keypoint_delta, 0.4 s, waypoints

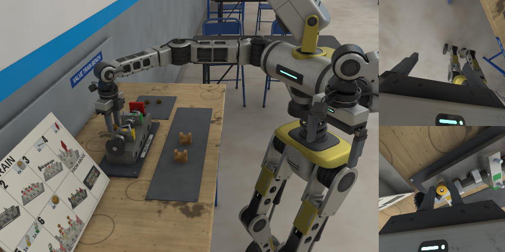R -296 618 1075, 0 100 0, 40 0 92, 34. L 309 453 653, 0 100 0, -46 0 89, 110. Base. Camera 745, -2 50 86, 100 4 0

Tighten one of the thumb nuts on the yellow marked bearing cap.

R500500500520500521479500481 L499500500 B500500500
